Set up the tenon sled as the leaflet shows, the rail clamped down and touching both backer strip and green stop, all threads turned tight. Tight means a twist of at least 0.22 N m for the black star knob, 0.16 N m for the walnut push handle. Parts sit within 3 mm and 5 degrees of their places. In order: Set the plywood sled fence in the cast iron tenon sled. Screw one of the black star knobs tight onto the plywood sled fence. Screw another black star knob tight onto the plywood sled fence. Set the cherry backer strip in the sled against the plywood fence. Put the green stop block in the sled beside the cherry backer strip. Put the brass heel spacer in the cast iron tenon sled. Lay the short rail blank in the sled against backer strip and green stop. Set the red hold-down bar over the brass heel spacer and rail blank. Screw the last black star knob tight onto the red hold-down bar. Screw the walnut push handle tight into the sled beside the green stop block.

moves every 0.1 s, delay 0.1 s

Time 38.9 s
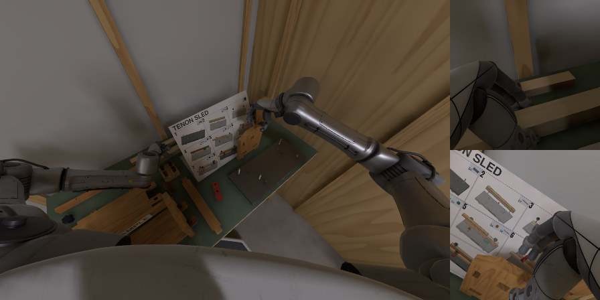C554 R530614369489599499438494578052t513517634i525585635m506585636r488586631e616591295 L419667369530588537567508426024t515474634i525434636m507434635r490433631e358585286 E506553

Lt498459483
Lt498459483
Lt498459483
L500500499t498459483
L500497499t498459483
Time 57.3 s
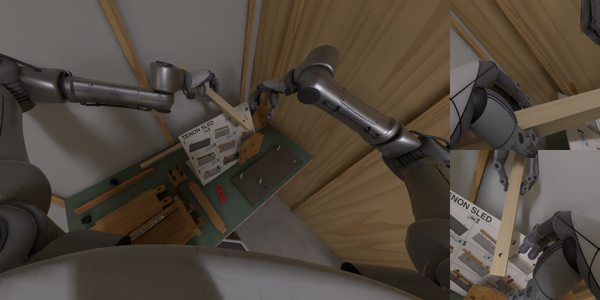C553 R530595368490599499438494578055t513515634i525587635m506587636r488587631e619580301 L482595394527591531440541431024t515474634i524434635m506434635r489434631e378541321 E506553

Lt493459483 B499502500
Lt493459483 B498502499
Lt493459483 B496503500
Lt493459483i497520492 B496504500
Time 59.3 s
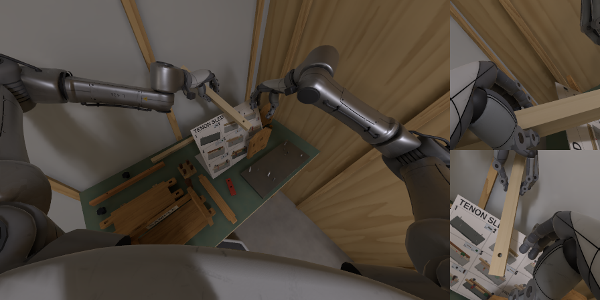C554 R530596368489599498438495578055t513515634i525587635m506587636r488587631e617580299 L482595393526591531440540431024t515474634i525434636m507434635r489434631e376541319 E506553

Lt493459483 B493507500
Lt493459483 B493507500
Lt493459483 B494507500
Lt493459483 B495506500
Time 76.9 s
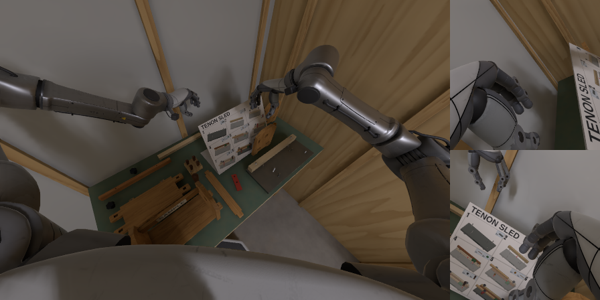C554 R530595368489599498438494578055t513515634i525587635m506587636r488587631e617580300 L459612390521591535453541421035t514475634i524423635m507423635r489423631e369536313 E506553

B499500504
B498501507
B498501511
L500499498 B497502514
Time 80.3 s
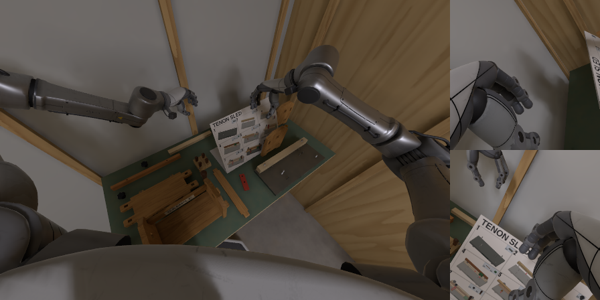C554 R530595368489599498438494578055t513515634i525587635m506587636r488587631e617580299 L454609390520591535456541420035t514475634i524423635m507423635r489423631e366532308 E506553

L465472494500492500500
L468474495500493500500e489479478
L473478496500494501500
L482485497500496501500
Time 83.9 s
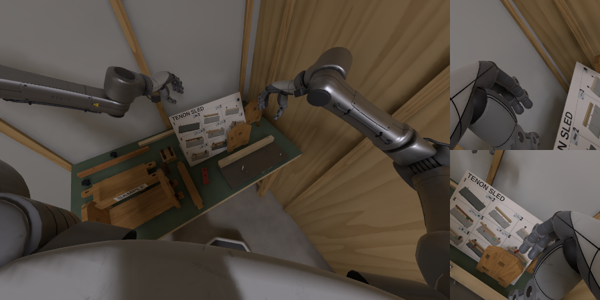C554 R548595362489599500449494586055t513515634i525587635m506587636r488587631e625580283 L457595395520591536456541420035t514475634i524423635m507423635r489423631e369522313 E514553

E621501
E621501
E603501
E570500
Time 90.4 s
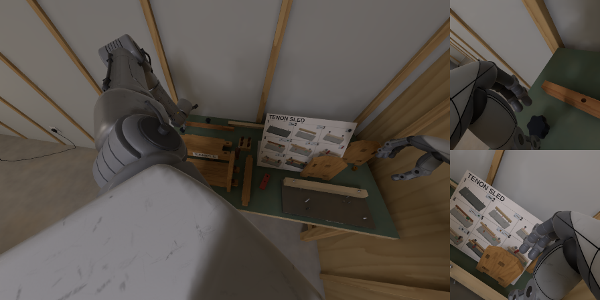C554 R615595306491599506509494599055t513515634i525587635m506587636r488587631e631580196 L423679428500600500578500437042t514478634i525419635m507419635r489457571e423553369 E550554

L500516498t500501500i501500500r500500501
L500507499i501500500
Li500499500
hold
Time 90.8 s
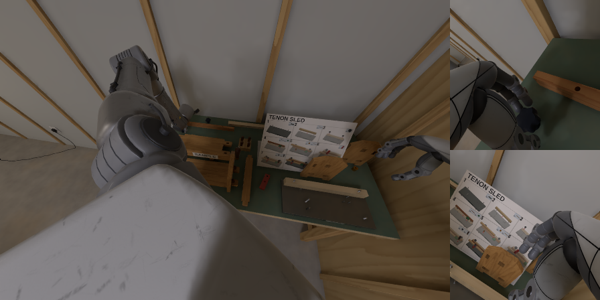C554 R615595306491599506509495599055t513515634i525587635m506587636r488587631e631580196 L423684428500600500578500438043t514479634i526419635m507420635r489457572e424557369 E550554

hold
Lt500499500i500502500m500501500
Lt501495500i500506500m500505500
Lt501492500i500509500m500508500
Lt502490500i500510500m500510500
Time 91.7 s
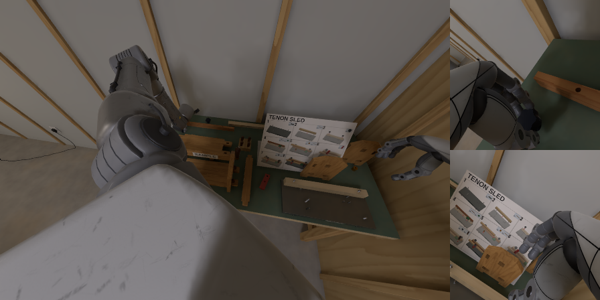C554 R615595306491599506509494599055t513515634i525587635m506587636r488587631e631580196 L423684428500600500578500438030t515473635i526427636m507427636r489457572e424557369 E550554

Lt505460483i498521493m499519492r500500497
Lt505460483i497523493m499520492r500500497
Lt504462483r500500497
Lt504461483r500500497
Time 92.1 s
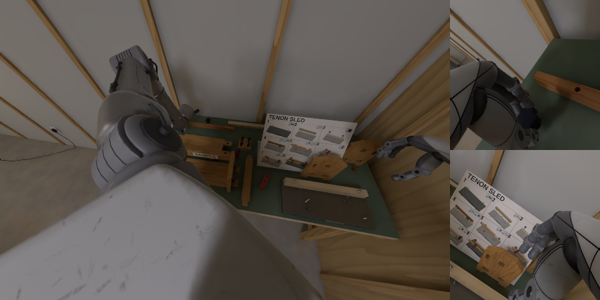C554 R615595306491599506509495599055t513515634i525587635m506587636r488587631e631580196 L423684428500600500578500438027t515470634i526427636m507427635r489457567e424557369 E550554

Lt504461483r500500497
Lt504461483r500499497
L500493498t504461483r500499497
L501485498t504461483
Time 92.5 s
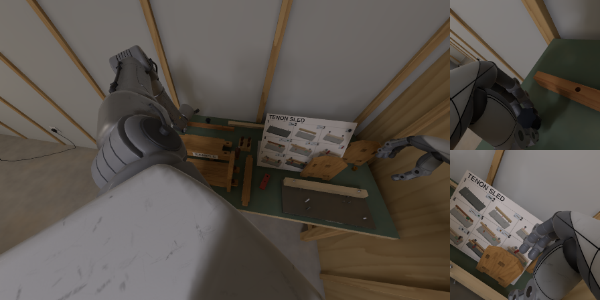C554 R615595306491599506509495599055t513515634i525587635m506587636r488587631e631580196 L423684428500600500578500438027t515470634i525427636m507428635r489456563e424557369 E550554

L507473495501501500500t504461483r500499498
L515465491503504499500t504461483
L529463486505507499500t504461483r500499499
L541464480507509499500t504461483r500498499
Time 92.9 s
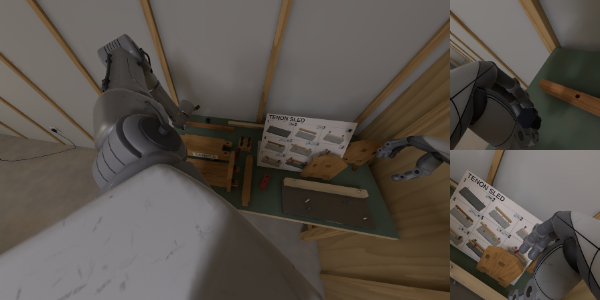C554 R615595306491599506509495599055t513515634i525587635m506587636r488587631e631580196 L427672426500600503576502435027t515470634i525427636m507428635r489455561e419546366 E550554

L548464478508511500500t504461483
L549465477508512500500t504461483
L550465478508512500500t503461483
L550466477508512500500t503461483
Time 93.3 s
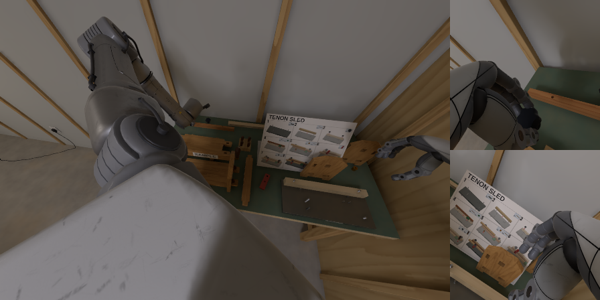C554 R615595306491599506509495599055t513515634i525587635m506587636r488587631e630580196 L447657418501599515564511424027t515470634i525427636m507428635r489453560e416540365 E550554

L551469475507511500500t503461483
L553471474506511500500t503461483e513498507
L554475474505511500500t503461483
L556479472504510499500t503461483
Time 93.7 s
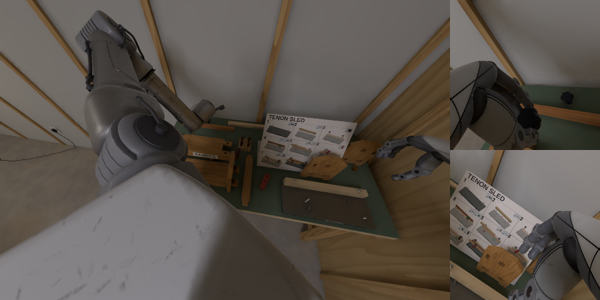C554 R615595306491599506509495599055t513515634i525587635m506587636r488587631e631580197 L466645410503597524553518417027t515470634i525427636m507428635r489453560e418539366 E550554

L555485471503509499500t503461483i498523492
L556489470502509499500t503461483
L557492469501509499500t503461483e537516516
L556495468501508498500t503461483e541518516
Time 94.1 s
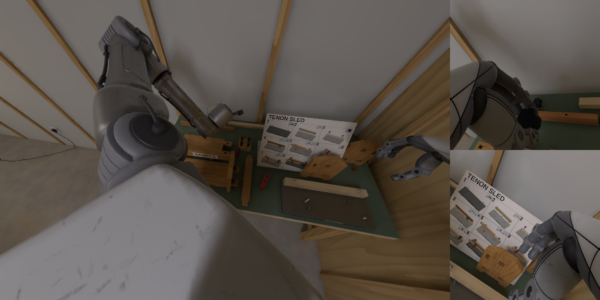C554 R615595306491599506509495599055t513515634i525587635m506587636r488587631e630580197 L493638397508596528540522411027t515470634i527428636m507428635r489453560e431545372 E550554

L556498468500508498500t503461483e544521513
L555501467499507498500t503461483e546520511
L555501468498507498500t503461483e549520508
L554501468498507497500t503461483e550518505
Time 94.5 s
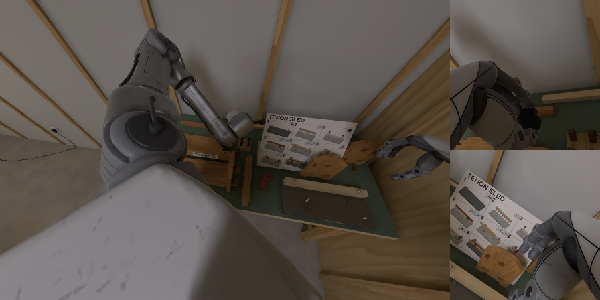C554 R615595306491599506509495599055t513515634i525587635m506587636r488587631e630580197 L514637385514595527531521407027t515470634i527428636m507428635r489453560e445551376 E550554

L554502468499507497500t503461483e551519502
L554503467499508498500t503461483e551519499
L553504466498508499500t503461483e553518495
L550507464497508501500t503461483e552517492
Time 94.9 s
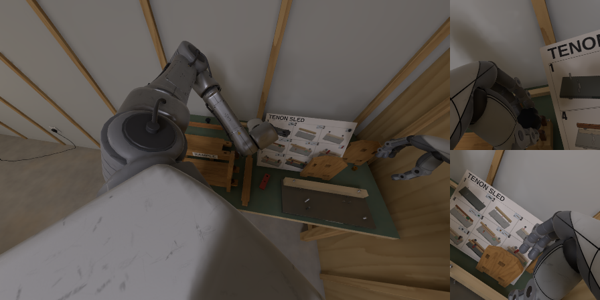C554 R615595306491599506509495599055t513515634i525587635m506587636r488587631e630580197 L541639370519596522520518404027t515470634i527428636m507428635r489453560e472561377 E550554

L548510461497509503500t503461483e553516489
L546514459496511504500t503461483e553515485
L543518457495511507500t503461483e550514483
L539520457494512509500t503461483e548515479
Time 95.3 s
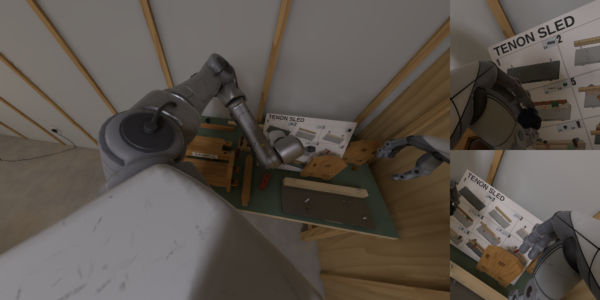C554 R615595306491599506509495599055t513515634i525587635m506587636r488587631e630580197 L561645353516598515506514401027t515470634i527428636m507428635r489453560e494568371 E550554

L536523456494512509500t503461483e545515477
L533524458493512509500t503461483e541514476
L527523465494510508500t503461483e533513478
L519520474495507505500t503461483e524511482
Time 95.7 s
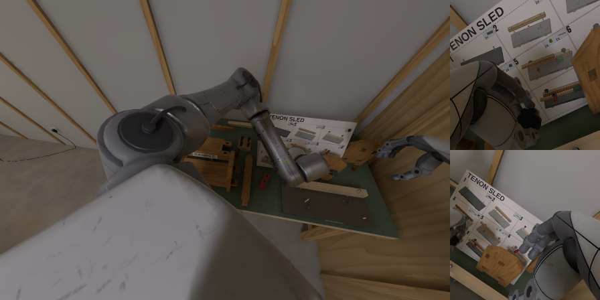C554 R615595306491599506509494599055t513515634i525587635m506587636r488587631e630580197 L574654337505600505490506401027t515470634i527428636m507428635r489453560e508572363 E550554

L510518485497504502500t503461483
L503514494t503461483
L498508499499501500500t503461483
Lt503461483
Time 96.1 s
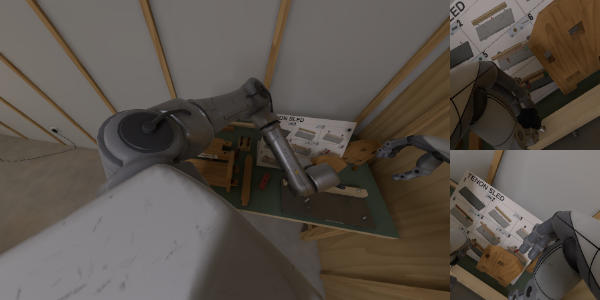C554 R614595306491599506509494599055t513515634i525587635m506587636r488587631e630580197 L580663329500600501483500402027t515470634i527428636m507428635r489453560e514577358 E550554

Lt503461483
L499499500t503461483
Lt503461483
Lt503461483
L498499500t503461483
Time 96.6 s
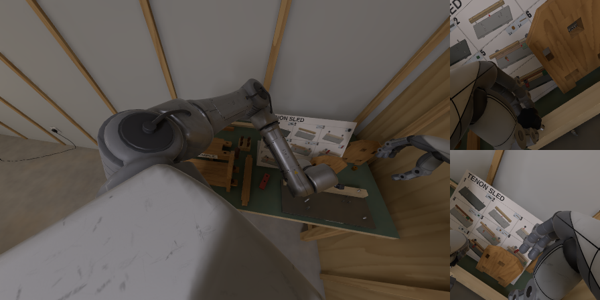C554 R615595306491599506509494599055t513515634i525587635m506587636r488587631e630580197 L580663330500600500482500402027t515470634i527428636m507428635r489453560e514577358 E550554

Lt503461483
L498500500t503461483i495523491
Lt503461483
Lt503461483
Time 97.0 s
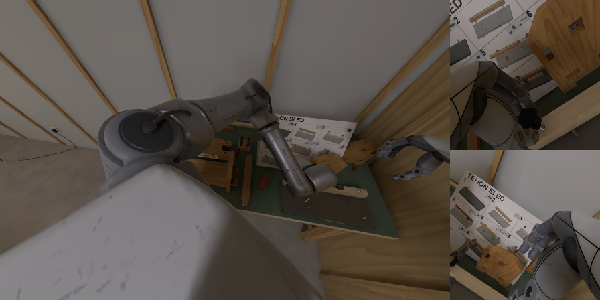C554 R615595306491599506509494599055t513515634i525587635m506587636r488587631e630580197 L580663330500600500482500402027t515471634i525428636m507428635r489453560e514577358 E550554

Lt504461483
L499500500500499499500t503461483
L500502499t503461483
L500505499500500499500t503461483
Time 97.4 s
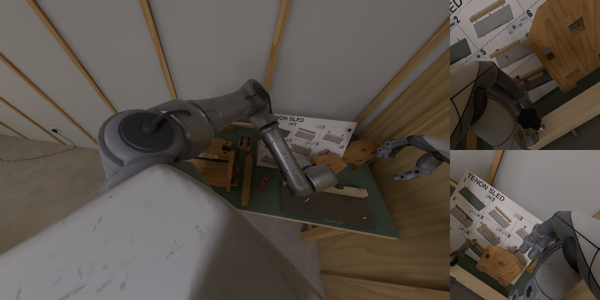C554 R615595306491599506509494599055t513515634i525587635m506587636r488587631e630580197 L580664330500600500483500401027t515471634i525428635m506428635r489453560e514578358 E550554

L499507499500500499500t503461483
L499505499t503461483i498523492
L499501500t503461483
Lt503461483
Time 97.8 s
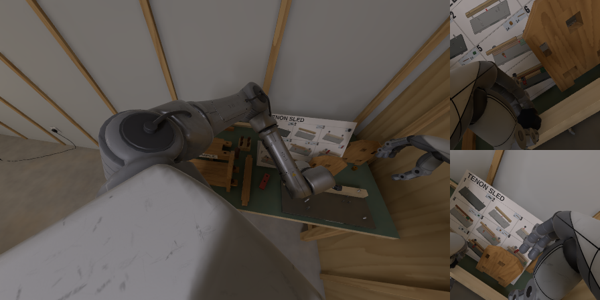C554 R615595306491599506509494599055t513515634i525587635m506587636r488587631e630580197 L580666329501600500483500401027t515471634i526428636m507428635r489453560e514580357 E550554

L499499500t503461483
Lt503461483
L499500500t503461483
L499502500t503461483
L499503500t503461483
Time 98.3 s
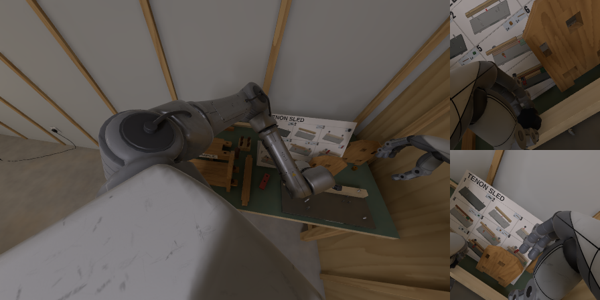C554 R615595306491599506509494599055t513515634i525587635m506587636r488587631e630580197 L580666330501600500483500401027t515471634i527428635m507428635r489453560e514580357 E550554

L499503500t503461483
L498502500t503461483
Lt503461483
L499500500t503461483
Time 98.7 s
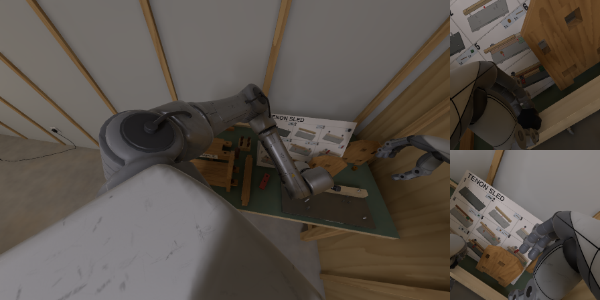C554 R615595306491599506509494599055t513515634i525587635m506587636r488587631e630580197 L580667330501600500483500401027t515471634i527428635m507428635r489453560e514581357 E550554

Lt503461483
Lt503461483
Lt503461483
L499501500t503461483
Lt503461483
Lt503460483
Lt503461483
Lt503461483
Lt503461483
L499501500500507500500t503461483
L499501499500518500500t503460483m499518492e494490508
L498501500499532500500t503461483
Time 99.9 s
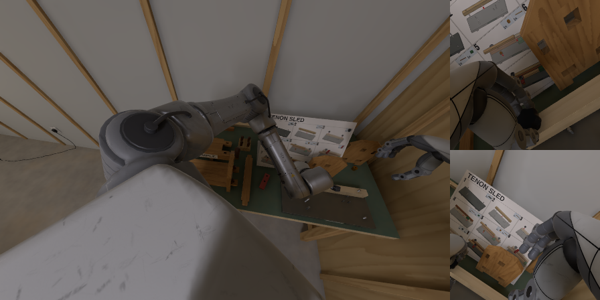C554 R615595306491599506509494599055t513515634i525587635m506587636r488587631e630580197 L580668330501600500476500403027t515471634i527428635m507428635r489453560e513579359 E550554

L498501500499545500500t503461483m500519492e480477520
L497501500500552500500t503461483e477472522
L496501500500555500500t503461483
L496501500499555500500t503461483e476476517
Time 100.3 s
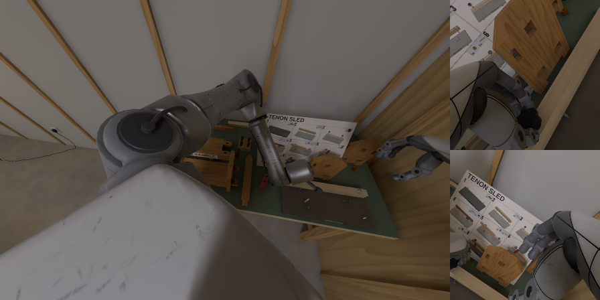C554 R615595306491599506509494599055t513515634i525587635m506587636r488587631e630580197 L580668330501600500428500430027t515471634i527428635m508428635r489453560e507571365 E550554

L496501500499556500500t503461483e481476513
L496501501499556500500t503461483m498519492e488483508
L496501501499556500500t503461483
L496501502499555501500t503461483
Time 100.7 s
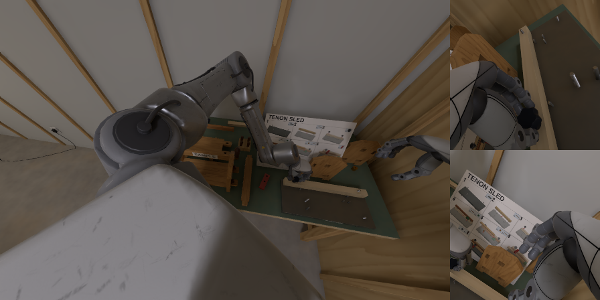C554 R615595306491599506509494599055t513515634i525587635m506587636r488587631e630580197 L580668330500600500401500514026t515470634i527428636m507428635r489453560e498560371 E550554

L496501502499555501500t503461483i495523491
L496501502500555501500t503462484i495524491
L496501503500555501500t503462484
L497501503500555501500t503462484
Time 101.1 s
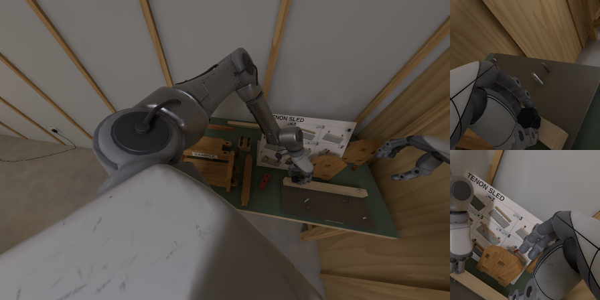C554 R614595306491599506509494599055t513515634i525587635m506587636r488587631e630580197 L579668330500600500442500581027t515470634i525427636m506427635r489453560e506560367 E550554

L497501504500555501500t503462484
L498501504501555501500t503462484
L498501504502555501500t503463484
L499500503502555501500t503463484e541517460
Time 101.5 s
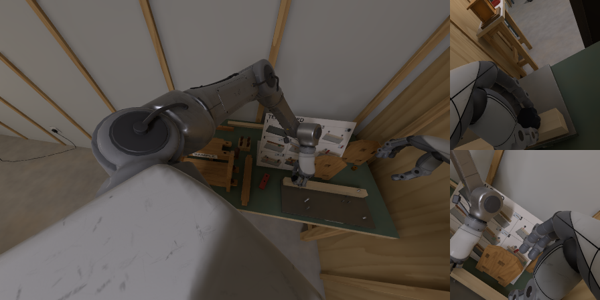C554 R614595306491599506509494599055t513515634i525587635m506587636r488587631e629580197 L579668331500600499518501598027t515470634i525427636m506427635r489453560e523565355 E550554

L499500504502555501500t503463484
L499500504501549501500t502462484e530513464
L499500503502540501500t502463484e521510472
L499500504502530500500t502462484
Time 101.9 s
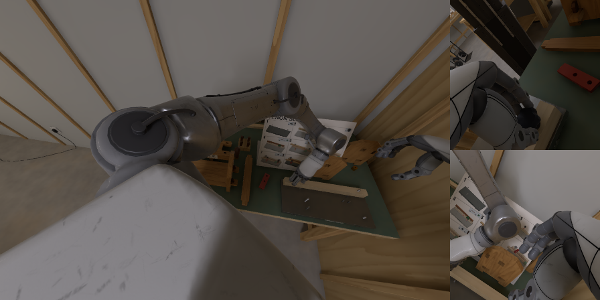C554 R614595306491599506509494599055t513515634i525587635m506587636r488587631e629580197 L580668331499600499576501566027t515470634i525427636m506427635r489453560e534568345 E550554

L499500504502522500500t502462484
L499500504501515500500t502462484
Lt502462484
Lt502462484
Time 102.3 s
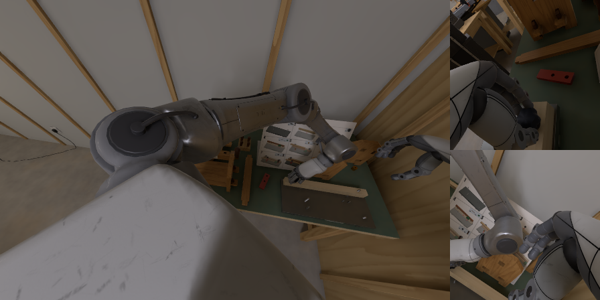C554 R615595306491599506509494599055t513515634i525587635m506587636r488587631e630580198 L580668331499600500594501535027t515470634i525427636m506427635r489453560e538568339 E550554

Lt502463484
Lt502463484
Lt500480494i499513496m500511496
Lt500499500i500501500m500501500
Lt500501500i500499500m500499500
hold
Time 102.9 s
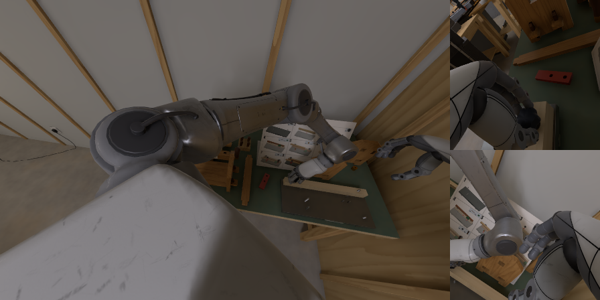C554 R615595306491599507509494599055t513515634i525587635m506587636r488587631e630580197 L580668331499600500594501535029t515471634i525425636m506426636r489453560e538568339 E550554

Lt500501500i499500500m500500499
Li499500500m500501500
Lt499505500i500496500m500498500
Lt499508500i500492500m501494500r500502505
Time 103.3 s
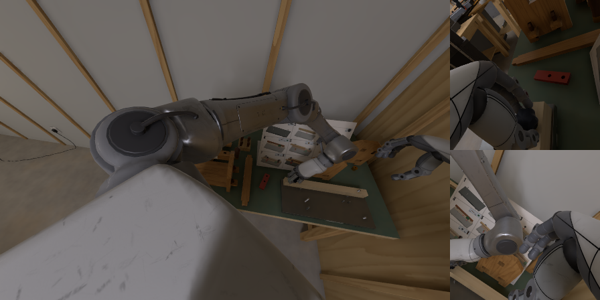C554 R615595306491599506509494599055t513515634i525587635m506587636r488587631e630580197 L580668331499600501594501535033t515472634i524424636m506423636r489453560e538568338 E550554

Li501493499m501494499
Lt499503500i501498499r500501506
Li501502500m501500500r500501506
Lm500502500r500501505
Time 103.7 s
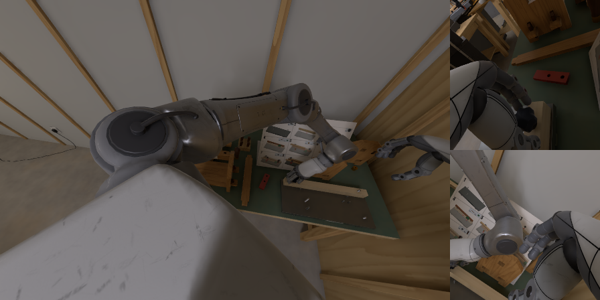C554 R614595306491599506509494599055t513515634i525587635m506587636r488587631e629580197 L580668331499600501594500535046t514479634i526418635m507417635r489455566e538568338 E550554

L498499499500494500500r500502504
L497499499500482499500r500501502
L497499500500468499500m500501500
L497499500500455499500
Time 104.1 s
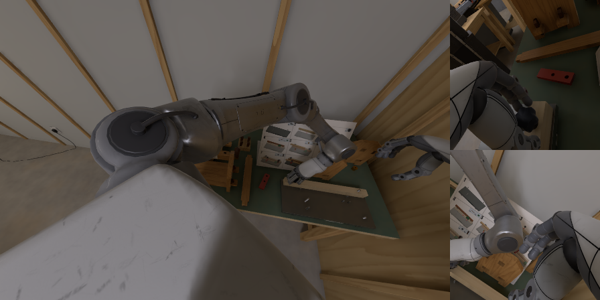C554 R614595306491599507509494599055t513515634i525587635m506587636r488587631e629580197 L580668331500600501586500551044t514479634i526419636m507419635r489457571e534569343 E550554

L497499500499447499500
L496499500499446499500e463499535
L496498500499445499500
L497498499499445499500
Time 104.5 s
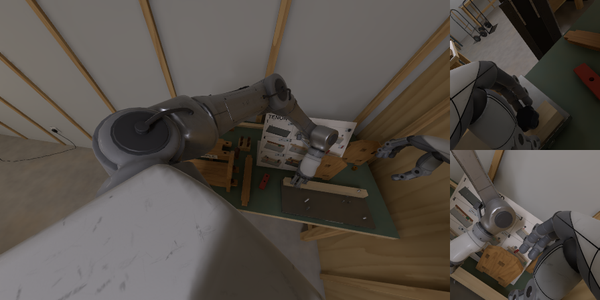C554 R614595306491599506509494599055t513515634i525587635m506587636r488587631e630580196 L580668330499600502528499596043t514479634i526419636m507419635r489457571e519568357 E550554

L498498499499445498500
L498498499499445498500
L498498499499445498500
L498499499499445498500
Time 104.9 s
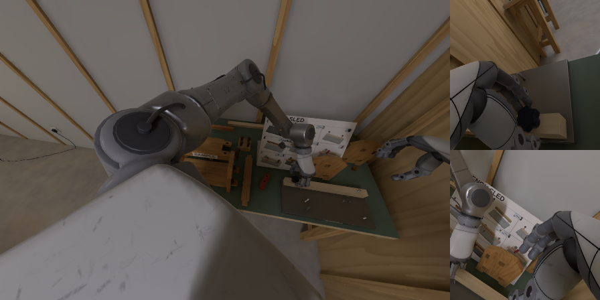C554 R615595306491599506509494599055t513515634i525587635m506587636r488587631e630580196 L580668330499600501449499586043t514479634i526419636m507419635r489457571e503564368 E550554

L499499499499446499500
L499498498500445499500
L500498497500445499500e518484494
L500499498501445499500
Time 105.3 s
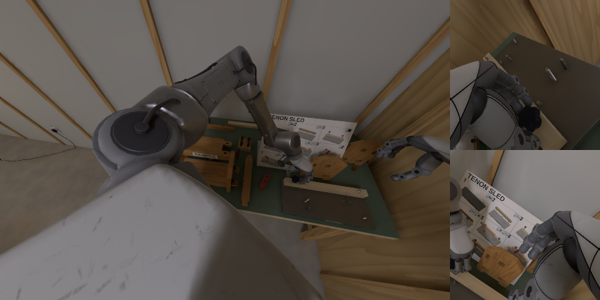C554 R615595306491599506509495599055t513515634i525587635m506587636r488587631e630580196 L580668330499600499406499533043t514479634i526419636m507419635r489457571e502557369 E550554

L497500499501445500500e515513491
L497499500502446500500
L496500499502446501500e523523484
L498500498502446501500e529523479
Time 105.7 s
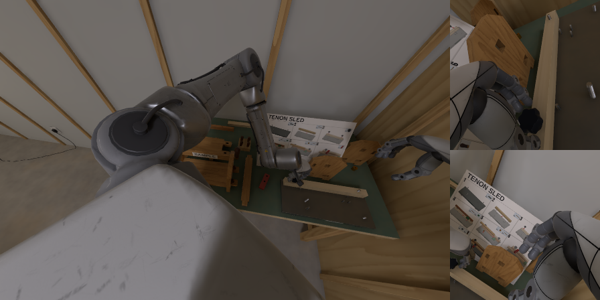C554 R615595306491599506509494599055t513515634i525587635m506587636r488587631e630580197 L580668330500600498411499455043t514479634i526420636m507419635r489457571e507560366 E550554

L499500497502451501500
L500499498502461501500e521519481
L499500498502470501500
L499499499502478500500
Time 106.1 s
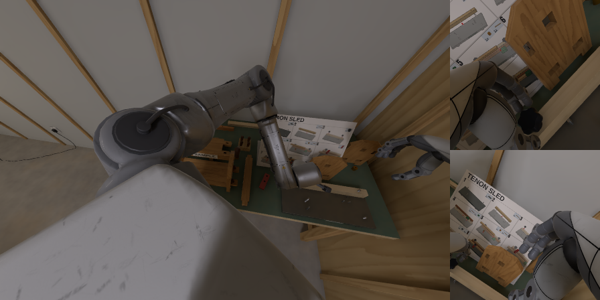C554 R615595306491599506509494599055t513515634i525587635m506587636r488587631e629580197 L579668330500600499466499406043t514479634i526420636m507419635r489457571e517570358 E550554

L498499499501486500500t500497500i500505499m500503500e509506492
Lt501494500i500508499m500507500
Lt501491500i500511500m500510500
Lt502490500i500506500m500510500
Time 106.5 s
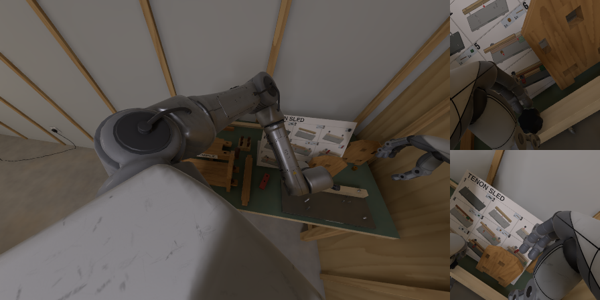C554 R615595306491599506509494599055t513515634i525587635m506587636r488587631e630580197 L579667330500600500483500401034t514475634i526425635m507424635r489457571e520571356 E550554

Lt500491498i499503499m500503498r500500499
Lt502475492i498510496m499508495r500500497
Lt503466487i497515495m499513494
Lt502474491i498513496m500510496r500500497
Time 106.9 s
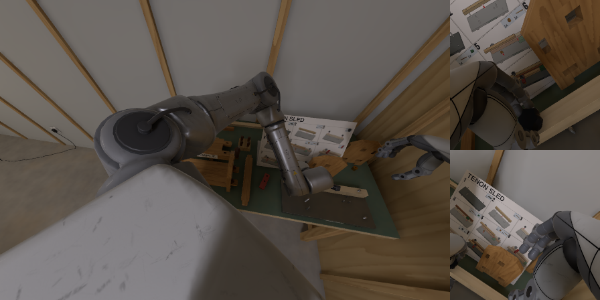C554 R615595306491599506509494599055t513515634i525587635m506587636r488587631e630580197 L579667330500600500483500402028t515472634i526427635m506428634r489457569e520571356 E550554

Lt502471490i498515496m500511496r500500497
Lt503468487i498517494m500513494r500500497
Lt502471489i498515495m499511495r500500497
Lt503467487i498517495m499513495r500499497
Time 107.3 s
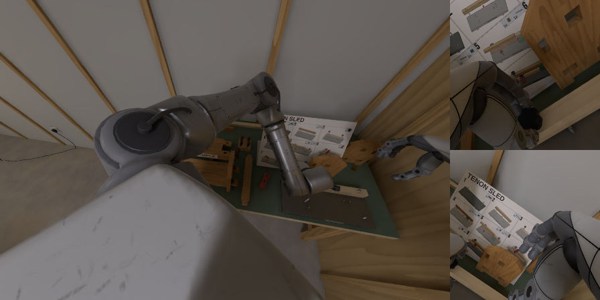C554 R615595306491599506509494599055t513515634i525587635m506587636r488587631e630580197 L579668330500600500483500402027t515471634i525427635m507429634r489457566e520571356 E550554

Lt503464485i498519494m499515494r500499497
L499499501500506500500t503464485r500499497
L499499501500518500500t503464485m500514494r500499498
L499499501500532500500t503464485r500499498e487486513
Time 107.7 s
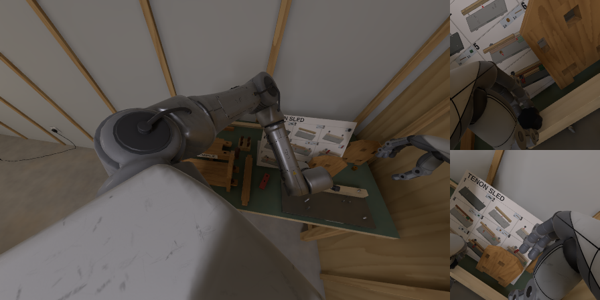C554 R615595306491599506509494599055t513515634i525587635m506587636r488587631e630580197 L579668330500600500476500403026t515471633i526428635m505429634r489455562e518570358 E550554

L499499502500545500500t503464485r500499499e481479518
L499499502500552499500t503464485r499498499e477476520
L499499502499554499500t503464485
L499499501499555500500t502464485e475481517
